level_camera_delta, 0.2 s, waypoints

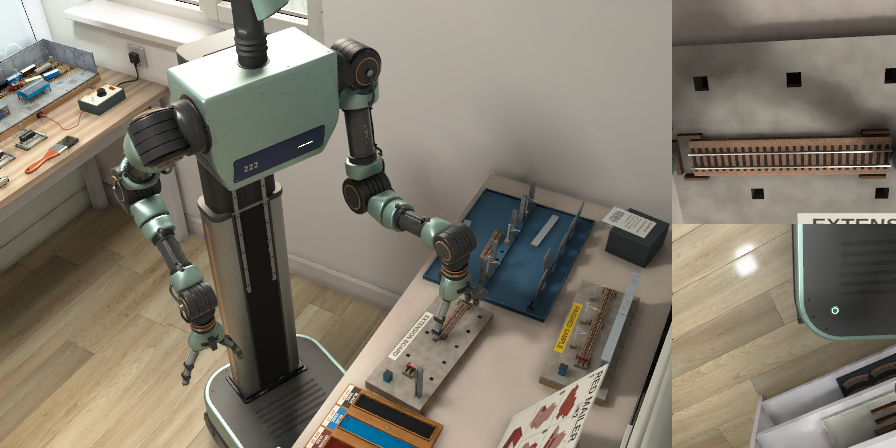R -368 1469 1228, 0 100 0, 81 0 58, 126, tips 0 -75 146, 12 74 147, -12 74 147. L 228 1314 1228, 6 100 2, -67 6 -74, 126, tips 0 72 145, 12 -71 147, -12 -72 147. Base. Camera 2139, -3 64 77, 100 4 0

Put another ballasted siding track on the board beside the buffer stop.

R500500500 L503500504500500500499t500501501i500500500m500500500 B500500500
